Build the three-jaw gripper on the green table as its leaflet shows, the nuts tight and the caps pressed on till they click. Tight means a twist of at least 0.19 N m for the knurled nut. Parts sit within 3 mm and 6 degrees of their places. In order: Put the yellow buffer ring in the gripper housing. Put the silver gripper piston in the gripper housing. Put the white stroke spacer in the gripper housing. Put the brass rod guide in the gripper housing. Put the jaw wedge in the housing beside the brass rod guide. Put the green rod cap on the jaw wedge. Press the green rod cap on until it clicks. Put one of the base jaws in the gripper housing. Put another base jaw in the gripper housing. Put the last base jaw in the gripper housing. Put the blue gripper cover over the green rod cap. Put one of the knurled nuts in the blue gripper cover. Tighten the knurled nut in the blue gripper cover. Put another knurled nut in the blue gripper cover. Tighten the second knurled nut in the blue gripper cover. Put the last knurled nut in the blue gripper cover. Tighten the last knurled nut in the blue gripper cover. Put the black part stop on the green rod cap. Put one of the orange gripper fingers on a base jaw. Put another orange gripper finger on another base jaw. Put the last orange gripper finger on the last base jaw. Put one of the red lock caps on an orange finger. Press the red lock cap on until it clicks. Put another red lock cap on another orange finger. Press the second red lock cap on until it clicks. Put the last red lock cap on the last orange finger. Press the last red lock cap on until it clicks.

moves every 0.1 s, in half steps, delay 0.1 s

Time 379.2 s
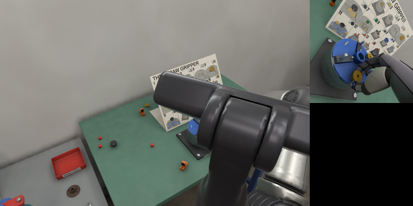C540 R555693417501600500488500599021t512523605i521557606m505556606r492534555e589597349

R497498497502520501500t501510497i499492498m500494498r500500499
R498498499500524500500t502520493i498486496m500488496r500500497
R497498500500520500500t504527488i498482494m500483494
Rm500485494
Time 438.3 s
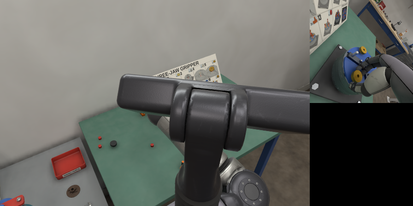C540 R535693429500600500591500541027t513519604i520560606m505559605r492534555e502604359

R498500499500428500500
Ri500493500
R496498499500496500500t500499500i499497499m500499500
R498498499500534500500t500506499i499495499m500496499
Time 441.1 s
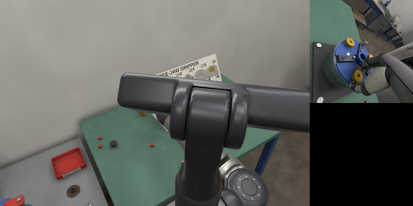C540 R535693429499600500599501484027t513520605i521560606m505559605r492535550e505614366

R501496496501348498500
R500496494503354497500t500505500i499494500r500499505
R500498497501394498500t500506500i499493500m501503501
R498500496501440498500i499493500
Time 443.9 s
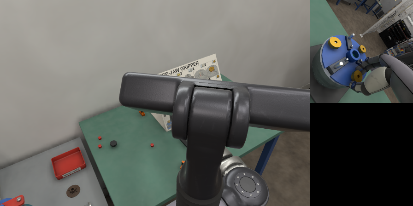C540 R535694430499600500577501436027t513520605i521560606m505559605r492535548e514623373

R500494494501350498500i499500499r500499505
R502494494501348496500e441408427
R501494496500348497500
R498496496501346498500t499500500r500500502
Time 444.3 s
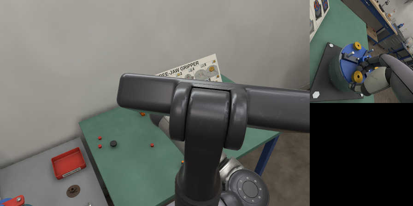C540 R535693429500600500599500516027t513519605i520560605m504556605r492534553e503609361

R498498496500372500500t499506500i500496501m501502501r500500502
R498500496500416500500i500496500r500500502
R495500496500462500500t500506500i500495500
R497498497500494500500t500501500i500494500
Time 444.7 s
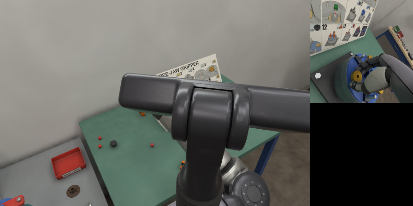C540 R535693429500600500574500567022t513523605i520557605m505559606r492534555e505599358

R498498499500534500500t500505498i500497499m500497499
R500498500502580501500t501511497i499494498m500494498r500500498e486542514
R498498499500620500500t501518494i498492497m500492497
R498498499501642498500t502518494r500500497
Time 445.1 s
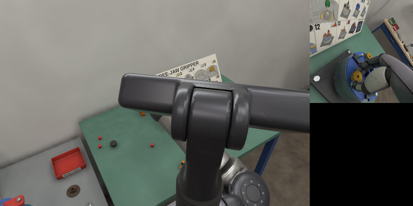C540 R535693429499600500593501537019t511524604i520555605m505556605r492534554e503605359

R498498499500650500500i499492498
R500498497500652500500t504517495m499493498r500500498
R500498497500652500500r500500498
R501498496498652499500r500500498
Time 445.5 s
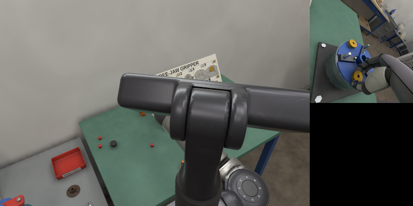C540 R535693430499600501589501454018t511526604i521556605m505557605r492534551e510619370

R501498496498626499500
R502496494497578500500i498490497r500500498
hold
R500496494500512500500
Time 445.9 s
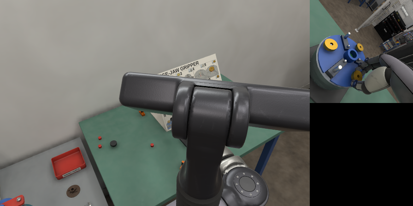C540 R535693430500600500552500414018t512525604i521555605m505556605r492534549e523628378

Rt503517494r500501498
hold
hold
Rt502513496i498493498m500496498r500501500
R500498494500498500500t501504499i499498499m500499499r500500501
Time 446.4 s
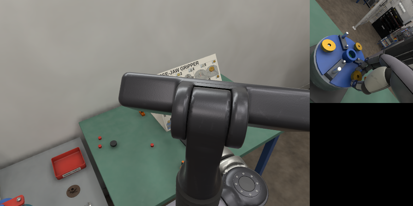C540 R535693429501600500550500413018t513525604i521555605m505555605r492535547e523629378

R500498494500492500500t500499500i500501500m500501500
R498498496502482501500t500498500i500502500m500502500r500499500
R498498496502442501500t500498500i500504500m500504500
R498498499502400501500t500498500m500503500
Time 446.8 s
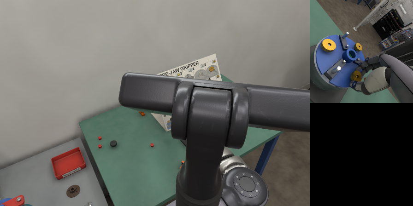C540 R535693429500600500555500417023t513522605i521557605m505557605r492534548e520627376

R498496499500368500500m500501500
R500494497501354498500t500498500r500500502
R501494496500348497500m500500501r500499504
R501494496500346497500r500499505e450414429
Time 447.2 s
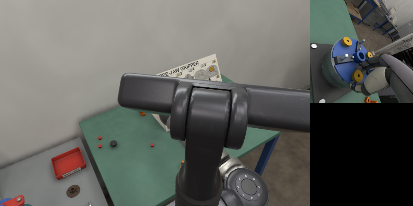C540 R535693429499600500596501473027t513520605i521560605m505559605r492534549e505614366

R500496494500346497500r500500504
R498496496501354498500t500505500i499496500m501500500r500501504
R498498496500394500500
R497500497500440500500t500505500i500495500r500500502
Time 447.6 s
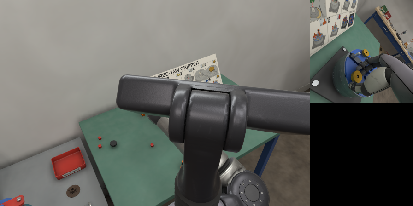C540 R535693429500600500584500554024t513521605i520558605m505558605r492534554e504601358

R497498497500482500500t499500500i500495500
R497498497500510500500t500506498i500498499m500497499
R498498499502556501500t501512496i499495498m500494498r500500498
R498500499500602500500t501518494i498492497m500491497
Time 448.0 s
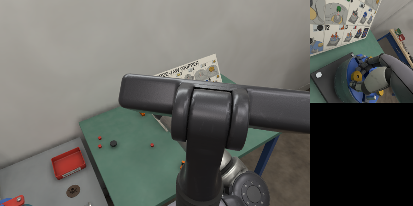C540 R535693429500600499577500564021t513524604i520557605m505558605r492534555e504601358

R498498499501634498500t501516495r500500497e496572536
R498498499500648500500t502516495
R500498497500650500500r500500498
R500498497500652500500m499492497r500500498
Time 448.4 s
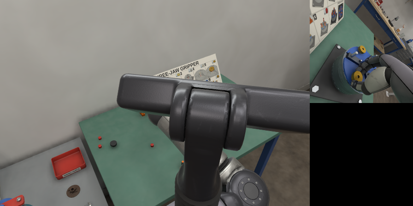C540 R535693429499600500600501495019t512525604i520556605m506557605r492534552e506613366

R498498496498652499500r500500498
R500498494498644499500
R500496494498602499500r500500498
R500496494497556500500
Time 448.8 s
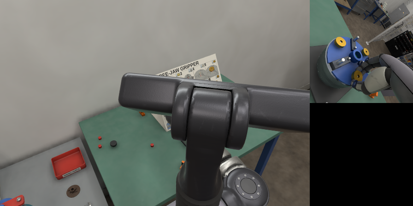C540 R535693430500600501563500422019t513525604i520556605m505557605r492534550e521627377

hold
Rt502512497i499493499m500494498r500501498
Rt502514496m500493498
Rt501515495i499492498
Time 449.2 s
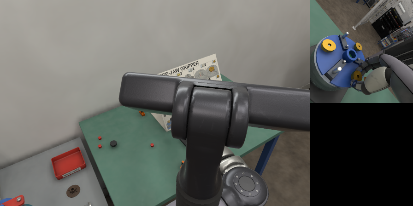C540 R535693429500600499550499413019t513524604i520556605m505556605r492534548e524629378

Rt500508498i500496499m500497499
R498498496502498501500t500501500i500501500m500501500r500499501
R498498496502494501500t500499500i500502500m500502500
R498498496502490501500t500498500i499503500m500503500
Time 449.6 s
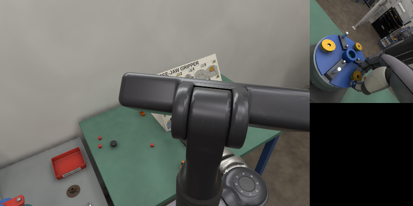C540 R535693429500600500550500414022t514523605i520557605m505557605r492534548e524629378

R500498497500464500500
R500500497501422498500m500501500
R500498497501382498500i500499500
R498496496501360498500t500499500i500499500r500500501
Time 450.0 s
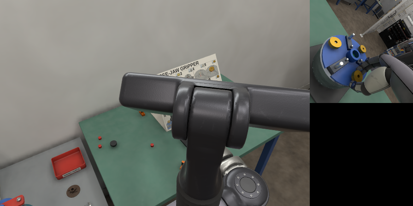C540 R535694430499600500577501436025t514521604i519559605m505559605r492534548e515623373

R500492494501350498500r500500502
R501494496500348497500
R501494496500346497500
R500496494500348497500
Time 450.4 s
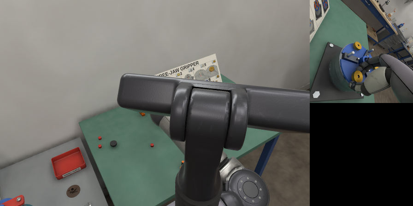C540 R535693429499600500599501516024t514521604i519558605m504557605r492534550e502609361

R500496497501372498500t499505500r500500505
R498500499500416500500
R497500497500462500500t499505500
R497498497500494500500t500504499i500498500m500499500
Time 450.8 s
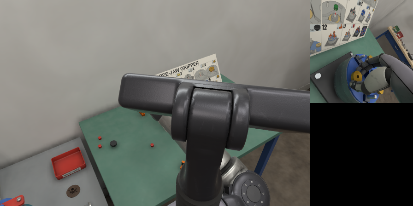C540 R535693429500600500574500567023t513523605i519558605m505559605r492534555e504600358

R498498499500534500500t500509497i500495499m500495499r500500499
R500498500500580500500t501515495i499491498m500492498r500500497
R500498500502620501500t501515495e488566527
R500498497500642500500t501517495i499492498m500493498r500500498
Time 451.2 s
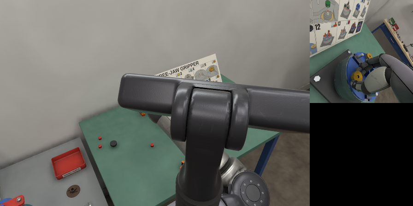C540 R535693429500600500593500537019t513524604i519556605m505557605r492534553e502606359

R500498497500650500500t502516495r500500498
R501500496498652499500m500492497r500500498
R500498494498652499500r500500498
R500498494498652499500r500500498
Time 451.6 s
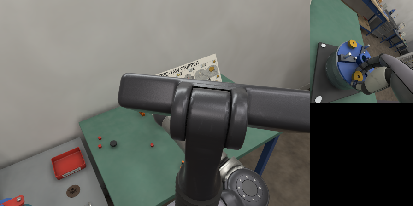C540 R535693430500600501588501453019t513525604i520556605m506557605r492534550e510620370

R500498494498624499500
R500496494498578499500r500501498
R500496494499536502500
hold
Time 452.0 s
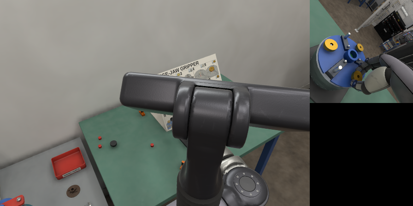C540 R535693430501600500551499414019t513525604i520556605m506557605r492535548e523629377

hold
Rt502516495r500501499
R498496496500500500500
hold
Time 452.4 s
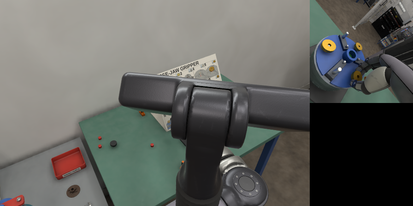C540 R535693429500600500550500413019t514524604i520556605m506556605r492536547e523629378

hold
hold
R498498496500500500500
hold
hold
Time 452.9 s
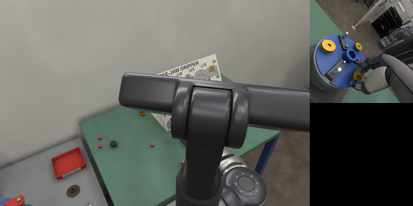C540 R535693430501600499549499413019t514524604i520556605m506556605r492536547e524630378

hold
Rm499493498
R498498496502498501500t501508498i500497499m500497499
R498498496502496501500t500499500i500501500m501500500
R498498496502492501500t500498500i500502500m500502500
R498498496500480500500t500498500i500503500m500503500
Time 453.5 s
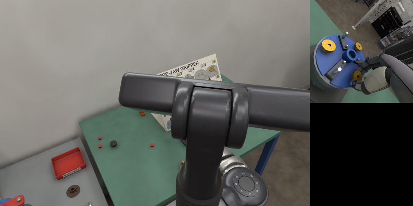C540 R535693429500600500550500413022t514523605i520557605m506557605r492536547e523629378

R498498496500442500500t500498500
R497498497502400501500m500501500
R497496497502368501500
R498494496501354498500t499498500r500499504
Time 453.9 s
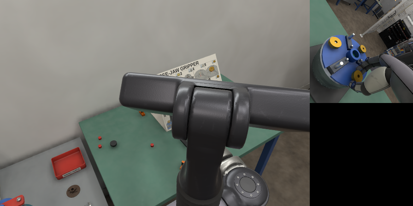C540 R535694430499600500577501436026t514521605i520559605m506559605r492536547e512621372

R502494494500348497500
R503494497500348497500e456408431
R501496496500348497500
R498498496501354498500t499505500i500496500m500502501r500499505
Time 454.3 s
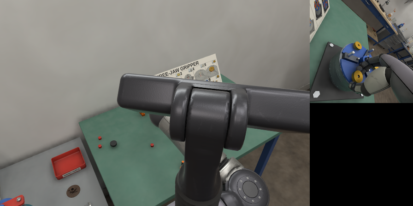C540 R535693429500600500599501516026t513519605i520560605m505557605r492535551e503607360

R498500496500392500500i500495500
R497500497500440500500t500505500
R497498497500480500500t500501500i500499500m500499500
R497498497500510500500t500506498i499497499m500496499
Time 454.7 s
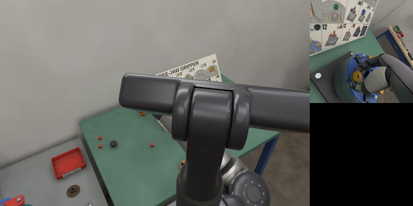C540 R535693429500600500575500567023t513523605i520557605m505559606r492534555e505600358

R498498499500556500500t501509497i499495498m500495498r500500497
R500498500500602500500t500507498i499496499e485554518
R498498499501634498500t501508498i499496499
R498498499501648498500t501510497i499495499r500500498
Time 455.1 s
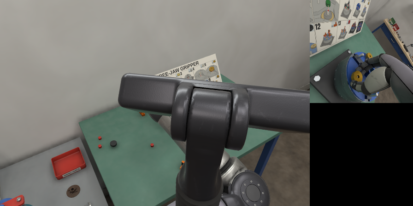C540 R535693429500600499593501537020t512524604i520556605m506557605r492534553e503607361

R498498496501652498500t502512497m499496499r500500498
R500498494500652500500t503513496i499493498m499494498r500500498
R500498494500652500500t503514496i499492498m500493498r500500498
R500496494497642500500t503514496r500500498
